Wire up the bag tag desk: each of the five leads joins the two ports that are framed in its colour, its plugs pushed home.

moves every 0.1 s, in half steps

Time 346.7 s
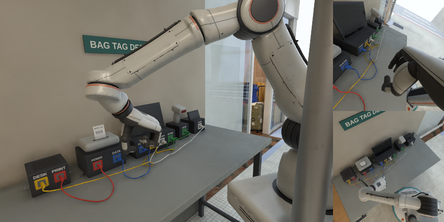C511 R472568408486597518580500561015t524541655i525593657m509562605r486558594l470555584e553467367

hold
hold
hold
hold
hold
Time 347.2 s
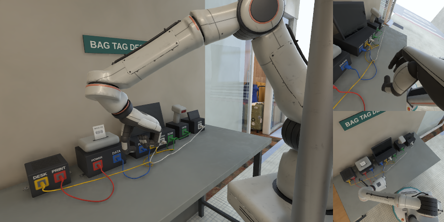C511 R472568408486597518580500561015t524541655i525593657m509562605r486558594l470555584e553467367

done
